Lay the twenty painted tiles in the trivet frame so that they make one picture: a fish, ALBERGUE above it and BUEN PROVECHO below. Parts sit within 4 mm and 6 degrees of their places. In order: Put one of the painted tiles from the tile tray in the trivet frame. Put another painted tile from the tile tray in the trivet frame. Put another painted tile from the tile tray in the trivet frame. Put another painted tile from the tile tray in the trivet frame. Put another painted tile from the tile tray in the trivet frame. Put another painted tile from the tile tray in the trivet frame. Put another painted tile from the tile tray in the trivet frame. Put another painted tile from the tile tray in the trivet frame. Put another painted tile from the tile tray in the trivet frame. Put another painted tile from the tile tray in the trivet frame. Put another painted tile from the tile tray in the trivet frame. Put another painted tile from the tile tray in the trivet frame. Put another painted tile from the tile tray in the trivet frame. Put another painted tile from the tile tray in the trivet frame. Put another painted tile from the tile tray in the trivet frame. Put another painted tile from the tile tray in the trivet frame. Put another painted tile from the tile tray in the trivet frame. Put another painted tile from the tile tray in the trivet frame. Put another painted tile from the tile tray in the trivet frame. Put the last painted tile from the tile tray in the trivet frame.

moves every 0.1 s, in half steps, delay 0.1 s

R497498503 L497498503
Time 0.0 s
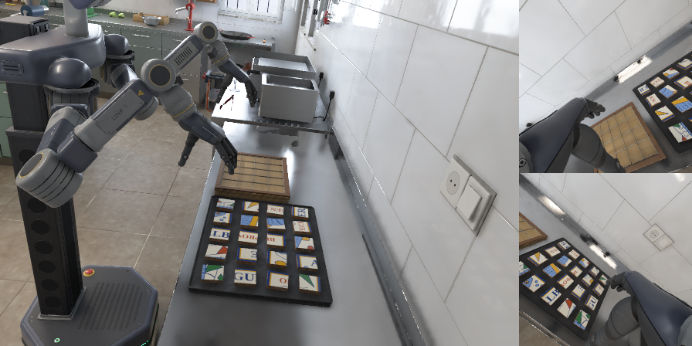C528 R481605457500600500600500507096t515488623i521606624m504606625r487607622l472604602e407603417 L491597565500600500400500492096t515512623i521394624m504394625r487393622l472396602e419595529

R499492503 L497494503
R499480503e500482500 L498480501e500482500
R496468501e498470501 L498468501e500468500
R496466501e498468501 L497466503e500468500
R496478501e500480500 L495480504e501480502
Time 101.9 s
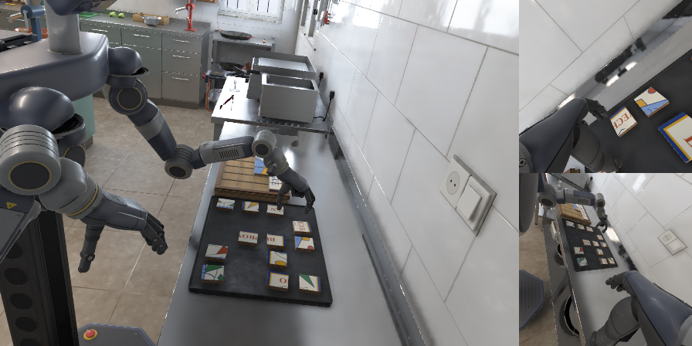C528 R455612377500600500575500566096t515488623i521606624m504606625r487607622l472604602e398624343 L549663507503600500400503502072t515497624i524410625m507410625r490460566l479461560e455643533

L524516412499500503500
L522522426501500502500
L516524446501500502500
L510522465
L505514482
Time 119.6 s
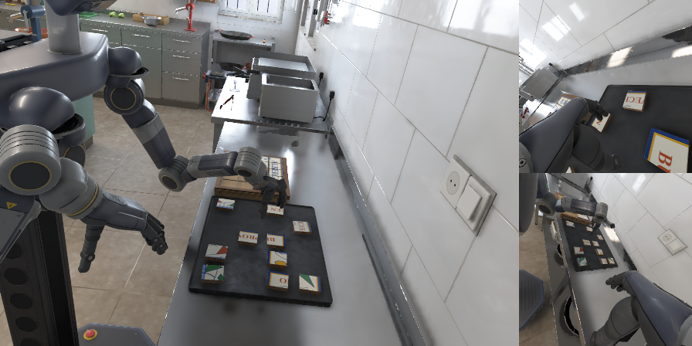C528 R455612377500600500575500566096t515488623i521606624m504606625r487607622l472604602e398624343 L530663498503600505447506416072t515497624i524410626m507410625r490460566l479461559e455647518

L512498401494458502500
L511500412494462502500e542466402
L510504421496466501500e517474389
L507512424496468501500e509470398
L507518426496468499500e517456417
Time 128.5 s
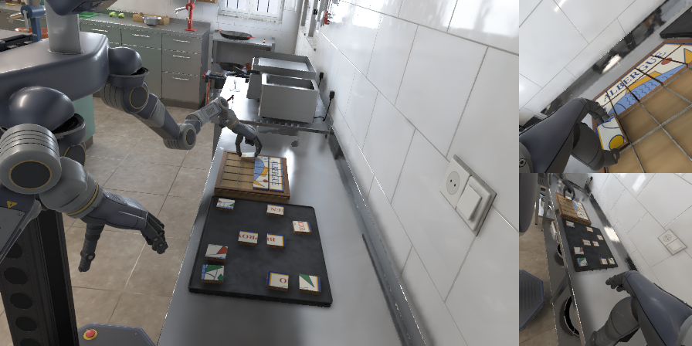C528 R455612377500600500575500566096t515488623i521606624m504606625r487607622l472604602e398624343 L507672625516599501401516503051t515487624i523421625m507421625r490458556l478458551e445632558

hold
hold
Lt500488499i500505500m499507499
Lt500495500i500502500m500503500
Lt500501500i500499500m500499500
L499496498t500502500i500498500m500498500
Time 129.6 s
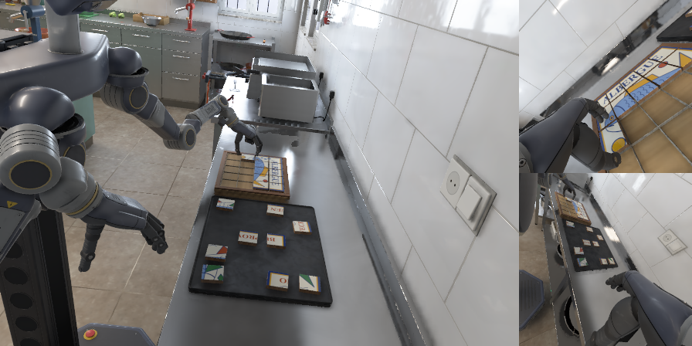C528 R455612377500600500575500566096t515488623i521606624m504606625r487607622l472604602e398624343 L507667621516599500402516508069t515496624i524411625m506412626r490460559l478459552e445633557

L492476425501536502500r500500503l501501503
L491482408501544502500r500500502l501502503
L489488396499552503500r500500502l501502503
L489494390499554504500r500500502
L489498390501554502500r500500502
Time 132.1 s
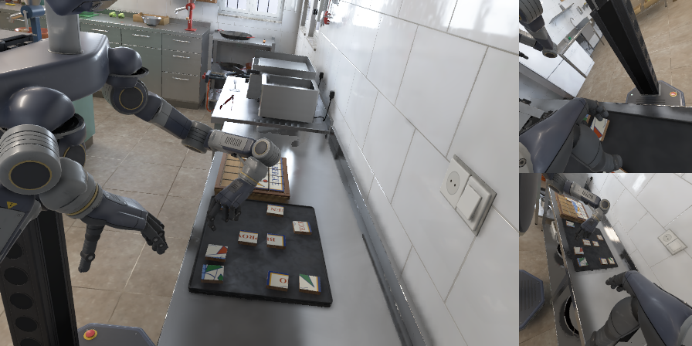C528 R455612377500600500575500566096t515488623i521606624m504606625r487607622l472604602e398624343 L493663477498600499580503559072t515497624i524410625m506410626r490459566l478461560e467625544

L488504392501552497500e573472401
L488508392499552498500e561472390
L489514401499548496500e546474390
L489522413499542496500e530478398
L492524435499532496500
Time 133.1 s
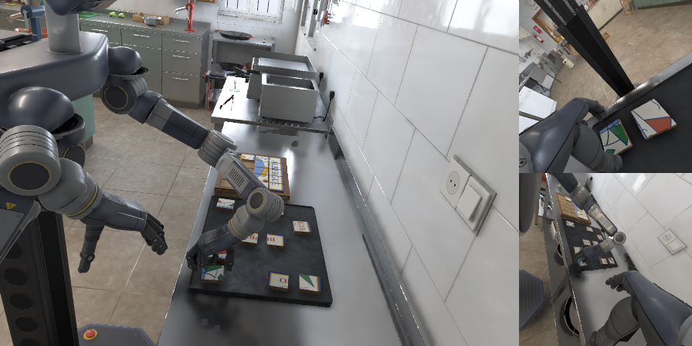C528 R455612377500600500575500566096t515488623i521606624m504606625r487607622l472604602e398624343 L490671442501600501600499505072t515497624i524410625m506410626r490459566l478461560e483617506

hold
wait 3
L497498505
hold
L497500505
hold
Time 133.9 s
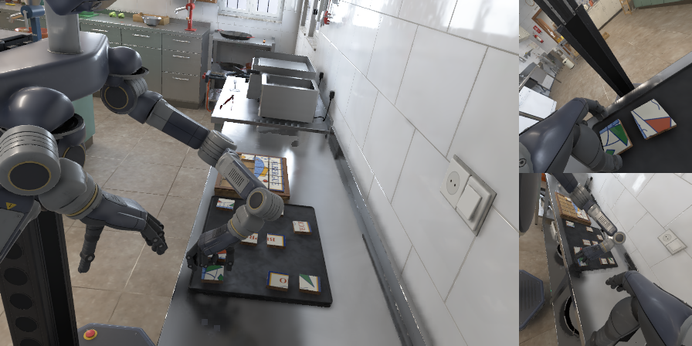C528 R455612377500600500575500566096t515488623i521606624m504606625r487607622l472604602e398624343 L490671443501600500600499505072t515497624i524410625m506410626r490459566l478461560e482617507

hold
L503510501498500501500t500497500i500503500m500502500
L504520501t500495500i500505500m500505500
L503520501499502503500t500495500i500505500
L500514500t500495500i500505500m500505500
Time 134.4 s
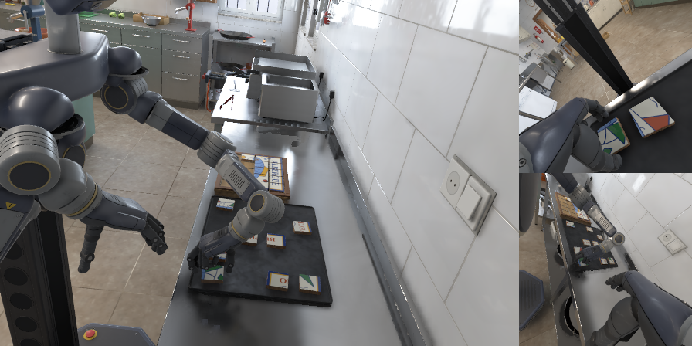C528 R455612377500600500575500566096t515488623i521606624m504606625r487607622l472604602e398624343 L491674443500600500600500505064t515493624i524414625m506414626r490459566l478461560e482618506

L498506501500500500500t500495500i500505500m500505500
Li500505500m500505500
Lt500496500i500505500m500505500
Lt500496500i500505500m500506500
Lt500501500i500501500m500502500
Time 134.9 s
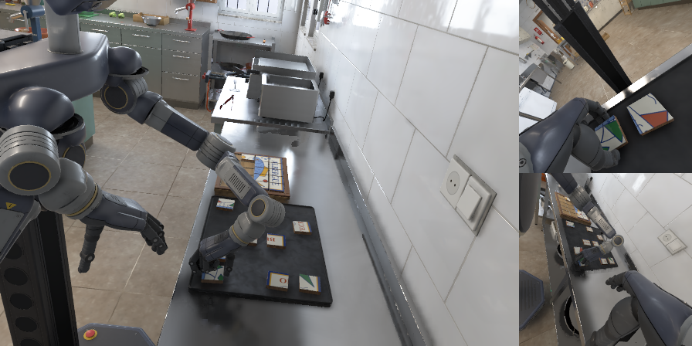C528 R455612377500600500575500566096t515488623i521606624m504606625r487607622l472604602e398624343 L491675443500600500600500505054t515489624i524420625m506420626r490459566l478461560e482619506

Lt500495500i500502500m500502499
Lt500488499i500504499m500504498r500500497l501500497
Lt501483498i499506499m500506498
Lt501485498r500500497
Lt501484498i499508499m500508498r500500497l501500497
Lt501485498
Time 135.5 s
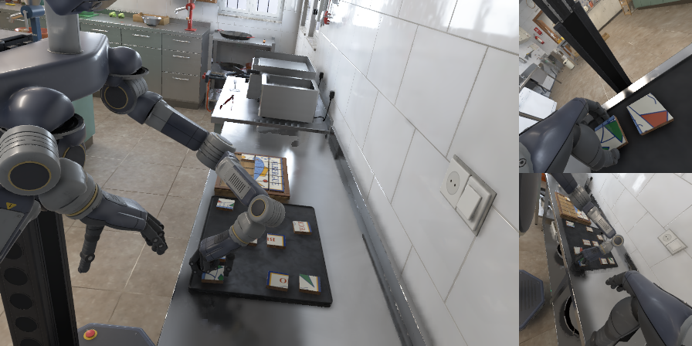C528 R455612377500600500575500566096t515488623i521606624m504606625r487607622l472604602e398624343 L491675443500600500600500505051t515487624i523421625m506421625r490460563l479461557e482619506

L496488501r500500497
L497476505m500508499r500500497l500500498
L501464516500492500500
L502456531500484500500e504494545
L503458556498472501500r500499498l500499498e496502573
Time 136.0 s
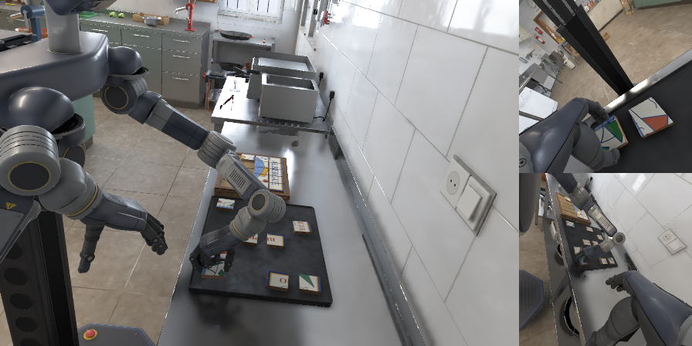C528 R455612377500600500575500566096t515488623i521606624m504606625r487607622l472604602e398624343 L491668446500600500599500511051t515487624i524421625m507421625r490460559l479461553e482618511

L506464576499462503500e480514595
L508474594499452503500e465524606
L507482605499446504500r500499499l500499499e448528612
L508490609499442504500e434530606
L509498611499442503500e423530594
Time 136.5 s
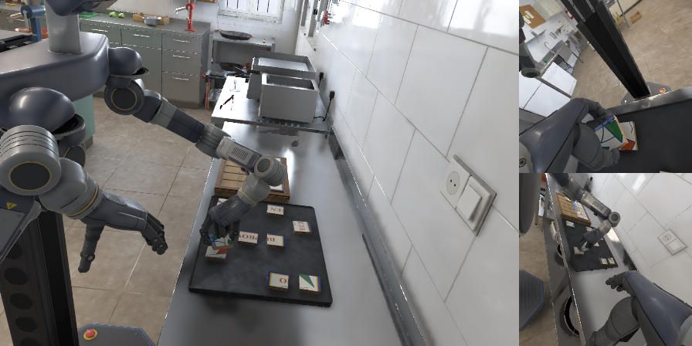C528 R455612377500600500575500566096t515488623i521606624m504606625r487607622l472604602e398624343 L494662468498600498587503549051t515487624i524421625m507421625r490459557l478459551e471624539

L509500611499444503500m499508498r499499499l500499500e418528584
L508500609499444503500e415526570
L508500609499444503500e414524558
L509500611499444503500e414520547
L511500610498444501500e418516537
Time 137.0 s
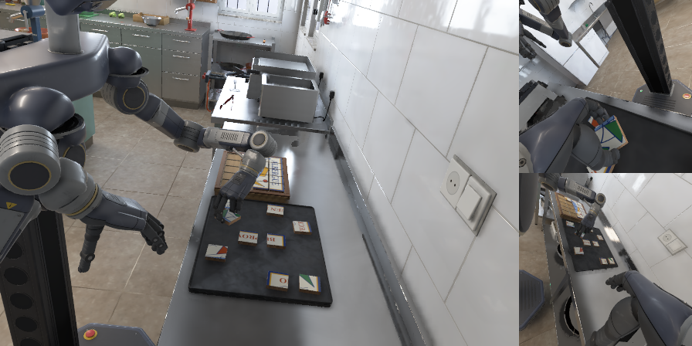C528 R455612377500600500575500566096t515488623i521606624m504606625r487607622l472604602e398624343 L497662500498600494544506589051t515487624i523421625m506421625r489458556l478458551e447631558

L510500608498444501500e423514529
L508498609498444501500e429512521
L508498609498442501500e433510513
L508500609498442501500e440506509
L508500607498444501500e447504507
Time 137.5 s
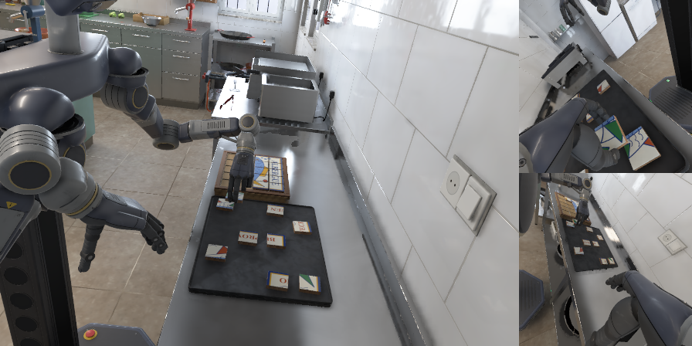C528 R455612377500600500575500566096t515488623i521606624m504606625r487607622l472604602e398624343 L499662527501600491497509600051t515487624i523421625m506421625r489458556l478458551e428634563

L508500607497444499500e455504504
L508498607497444499500e461502502
L508498607497444499500e467500502
L508500607499444498500e472500503
L508500607499444498500e478500503
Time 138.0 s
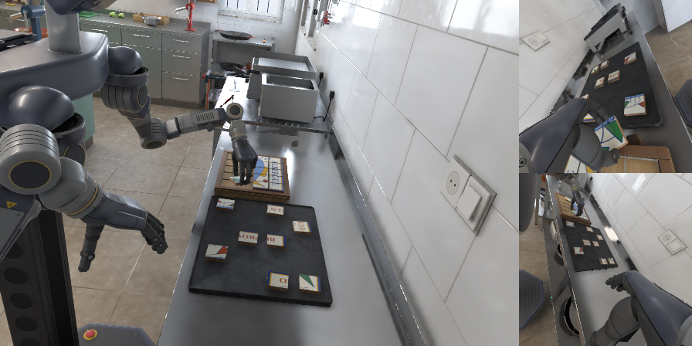C528 R455612377500600500575500566096t515488623i521606624m504606625r487607622l472604602e398624343 L503663560507599490442512581051t515487624i523421625m506421625r489458556l478458551e417635564

L509498606499444498500e482498504
L509498606499442498500e486496502
L507500605499442498500e489496504
L507502605499444498500t500485499r500499499e493496504
L509506604501444497500e497496503
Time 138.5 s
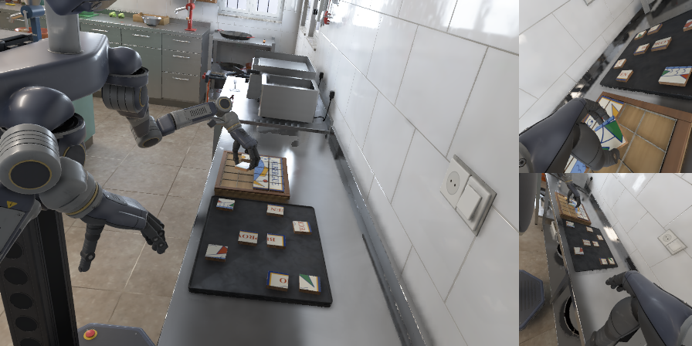C528 R455612377500600500575500566096t515488623i521606624m504606625r487607622l472604602e398624343 L505663589513599494409514539051t515487624i523421625m506421625r489457556l478458551e414634565

L508512594501448497500e501496502
L505518580501456497500
L505520559501468497500
L504516539501478497500
L502512518502488499500
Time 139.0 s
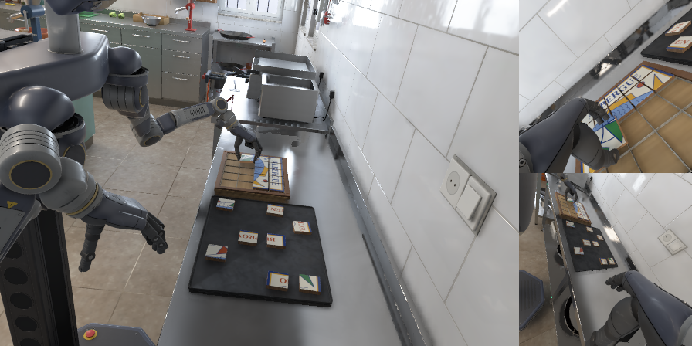C528 R455612377500600500575500566096t515488623i521606624m504606625r487607622l472604602e398624343 L507668609516599499401516503051t515488625i523421625m506421625r490457556l478458551e415633565

L500506506
L500502500502498499500
hold
L497498499
hold
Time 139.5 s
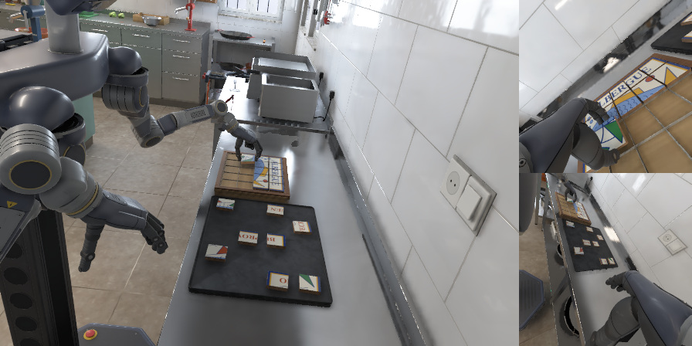C528 R455612377500600500575500566096t515488623i521606624m504606625r487607622l472604602e398624343 L508669611516599500401516501051t515488625i523421625m506421625r490457556l478458551e416634565

hold
hold
L499496496
hold
L499498496
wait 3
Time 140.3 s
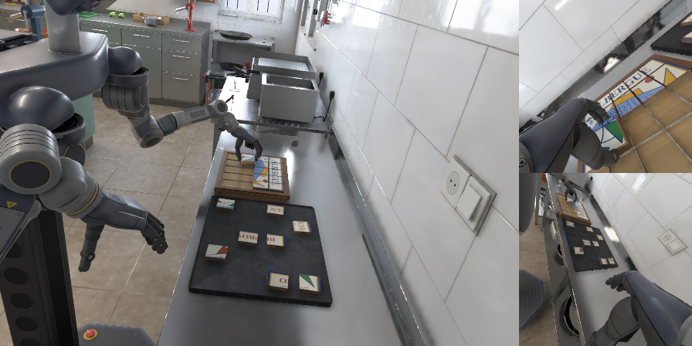C528 R455612377500600500575500566096t515488623i521606624m504606625r487607622l472604602e398624343 L508669610516599500401516501051t515488625i523421625m506421625r490457556l478458551e416634565

L495502497498502501500
L495508497
L495512497
L497512497
L497508499
L497504499
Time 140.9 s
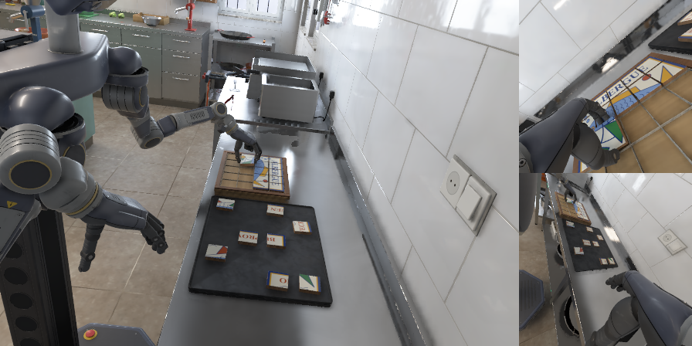C528 R455612377500600500575500566096t515488623i521606624m504606625r487607622l472604602e398624343 L507672609515599499401515502051t515488625i523421625m506421625r490457556l478458551e416635564

L496502501t500484498i500507500m500507499
hold
hold
hold
Lt500488498i500506499m500506499
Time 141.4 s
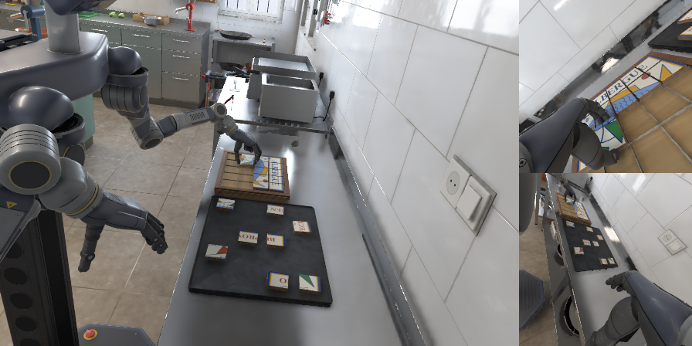C528 R455612377500600500575500566096t515488623i521606624m504606625r487607622l472604602e398624343 L507672610516599499401516502051t515487625i524421626m506421625r490457556l478458551e416635564

L499498498t500496500i500502500m500502500
Lt500501500i500499500m500499500
L497496499t500502500i500497500m500498500
L497490499t500503500i500496500m500496500
L497482499500502500500t500504500i500495500m500495500
